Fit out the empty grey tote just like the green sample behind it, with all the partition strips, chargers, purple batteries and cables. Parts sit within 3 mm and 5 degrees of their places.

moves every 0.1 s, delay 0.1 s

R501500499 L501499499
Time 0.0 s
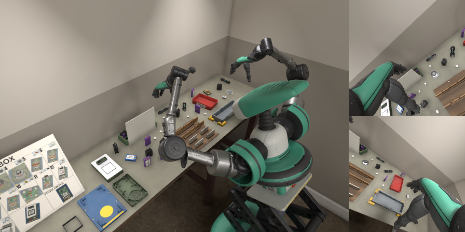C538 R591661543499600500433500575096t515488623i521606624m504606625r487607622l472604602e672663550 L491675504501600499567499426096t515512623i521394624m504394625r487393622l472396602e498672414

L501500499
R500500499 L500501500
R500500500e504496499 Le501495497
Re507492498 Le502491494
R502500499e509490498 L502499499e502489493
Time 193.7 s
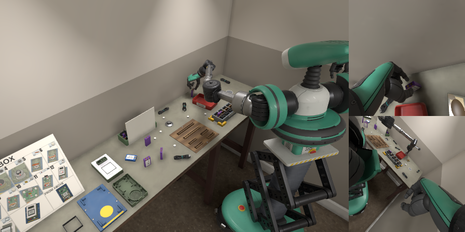C538 R718660536500600502413499550003t515534624i516560625m506543574r490540566l478539560e772674481 L534725612501600499593499463011t515472624i515435625m507457574r490460566l478461560e550670517

L500507500
hold
hold
hold
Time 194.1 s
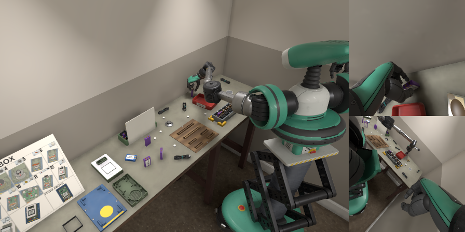C538 R718660536500600502413499550003t515534624i516560625m506543574r490540566l478539560e772674481 L534728612501600499593499463011t515472624i515435625m507457574r490460566l478461560e551671517

Lt500495500i500504500
hold
Li500504500
Lt500496500i500505500
Lt500497500
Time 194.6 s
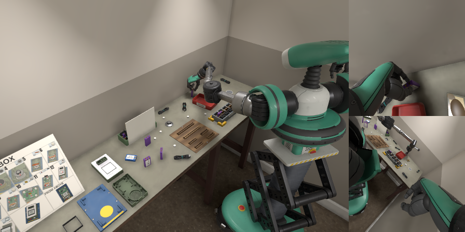C538 R718660536500600502413499550003t515534624i516560625m506543574r490540566l478539560e772674481 L534728612501600499593499463004t515467624i515439625m507457574r490460566l478461560e551671517

Lt500497500i501505500
Lt500499499i500503499
Lt500494498i501507497m500500498r500500499l501499498
Lt501488496i502512495m500500497r500500497l501500497
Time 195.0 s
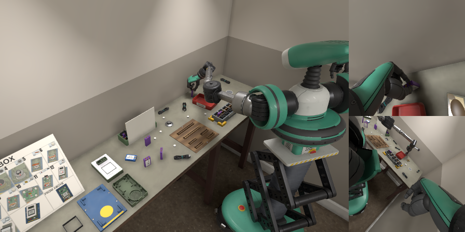C538 R718660536500600502413499550003t515534624i516560625m506543574r490540566l478539560e772674481 L534728612501600499593499463002t515466624i516442626m507457574r490460566l478461560e551671517

Lt501486495i502513495
L500497500i502512496m500500497r500500497l501500497
L500492500m500500497r500500497
L500487499m500500497l501500497
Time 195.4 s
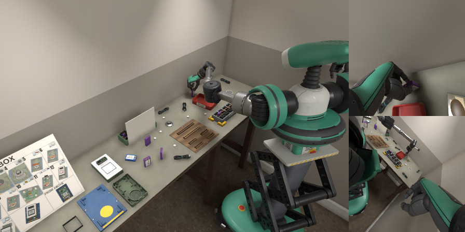C538 R718660536500600502413499550003t515534624i516560625m506543574r490540566l478539560e772674481 L534726612501600499593499463000t515464623i516442625m507456570r490460562l479461556e551671517

L500484499m500500497r500500497l500500498
L500484500
L500485500t502488496m500500497r500499497l500500498
L500488500
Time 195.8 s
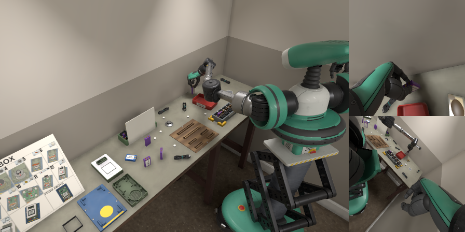C538 R718660536500600502413499550003t515534624i516560625m506543574r490540566l478539560e772674481 L534720612500600499593499463000t515464623i516442625m507456567r490460559l479461554e550669517

L500491500m500500497r500499498l500499498
L500494500
Lm500499497r500499498
hold
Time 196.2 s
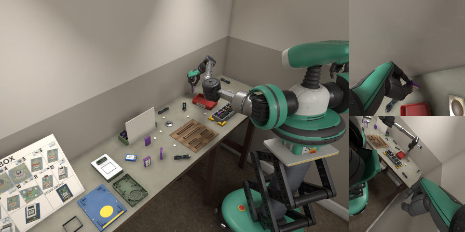C538 R718660536500600502413499550003t515534624i516560625m506543574r490540566l478539560e772674481 L534717612501600499593499463000t515464623i516442625m507456565r490459557l479460552e549668517

Lr499499499l500499499
hold
L504495497e497495498
L511488494500501500500e493493495
L522485488500503501500
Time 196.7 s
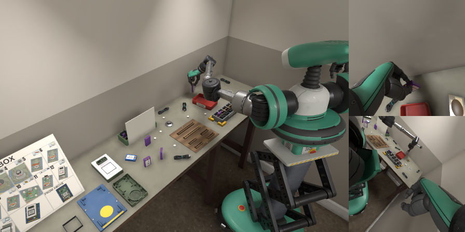C538 R718660536500600502413499550003t515534624i516560625m506543574r490540566l478539560e772674481 L534717612501600499593499463000t515464623i516442625m507455563r490458556l478459551e549667517

L536491480500505501500
L547494474500507500500
L554496470500509500500
L557495469500510501500e492501491
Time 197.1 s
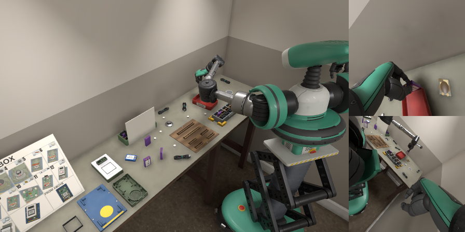C538 R718660536500600502413499550003t515534624i516560625m506543574r490540566l478539560e772674481 L549712604499600500590501457000t515464623i516442625m507455563r490458556l478459551e543667511

L558496469499511501500e496500495
L558496469499511500500e499501499
L558496469499511500500e503503503
L555496470499510500500e506503507
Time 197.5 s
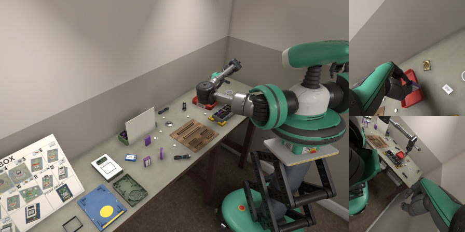C538 R718660536500600502413499550003t515534624i516560625m506543574r490540566l478539560e772674481 L573710590498600501582502443000t515464623i516442625m507455563r490458556l478459551e541668509

L551497472500509500500e509503509
L544502476500507500500e511505510
L536507481499504500500e512506510
L524513487499502500500
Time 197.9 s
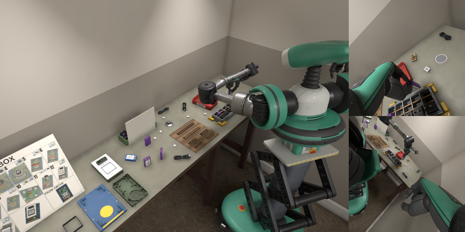C538 R718660536500600502413499550003t515534624i516560625m506543574r490540566l478539560e772674481 L594710578497600502574504433000t515464623i516442625m507455563r490458556l478459551e544669512

L511516494
L502514499
L500507500
hold
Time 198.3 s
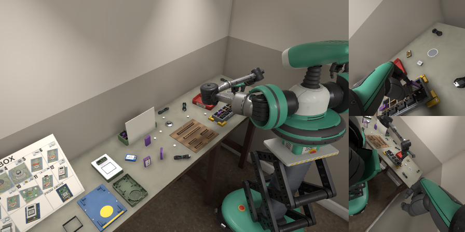C538 R718660536500600502413499550003t515534624i516560625m506543574r490540566l478539560e772674481 L600716575497600501573503432000t515464623i516442625m507455563r490458556l478459551e547672513

hold
L500499500
L499500501
L499501501
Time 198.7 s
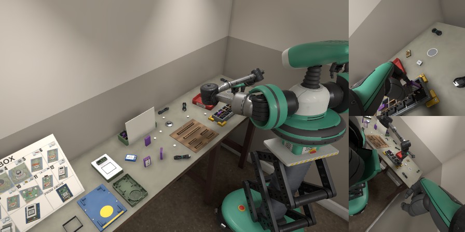C538 R718660536500600502413499550003t515534624i516560625m506543574r490540566l478539560e772674481 L601716575497600501573503431000t515464623i516442625m507455563r490458556l478459551e547673513

L500503501
L500504500
L500504500
L500504499
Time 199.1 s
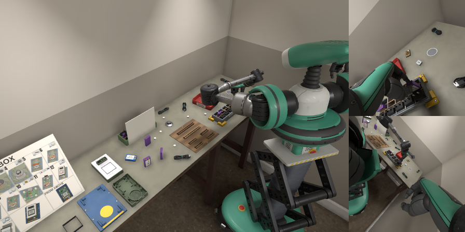C538 R718660536500600502413499550003t515534624i516560625m506543574r490540566l478539560e772674481 L600718575497600501573503432000t515464623i516442625m507455563r490458556l478459551e547673513

L500505499
L500505500
L500505500
L500505500
